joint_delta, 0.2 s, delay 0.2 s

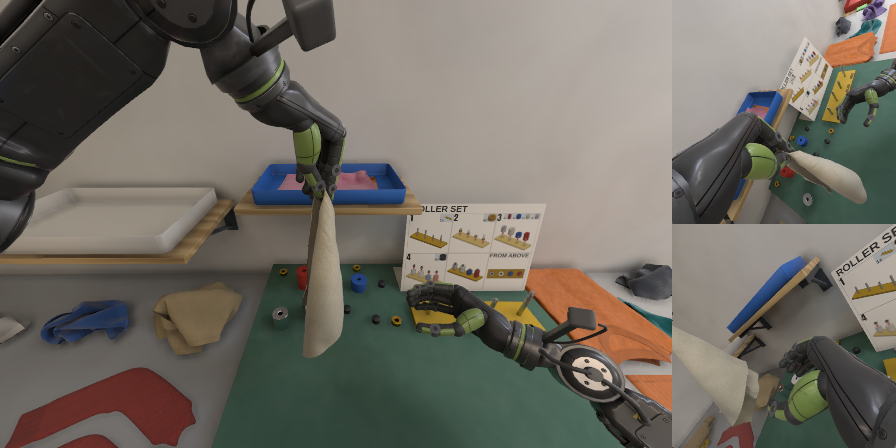R joints -9 58 1 130 -72 26 -146, 388 -149 260, 0 99 -15, 100 1 8, 49, tips 15 15 124, 21 79 125, 4 79 125, -13 79 122, -28 81 109. L joints 117 28 -66 99 97 -90 37, 406 22 480, 3 0 -100, -75 66 -3, 0, tips 14 -50 122, 23 -53 127, 3 -47 125, -13 -47 122, -27 -49 109. Torso joints 469. Base. Head 0 32. Camera 111 -1 612, 85 0 -52, 0 -100 0

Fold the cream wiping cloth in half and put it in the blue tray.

R479485512497512509478499t500501500i500499500m500499500r500499500l500500500 L446498540471549522326500t507466477i494530484m503513492r500499500l500499500 B500500500 E501500
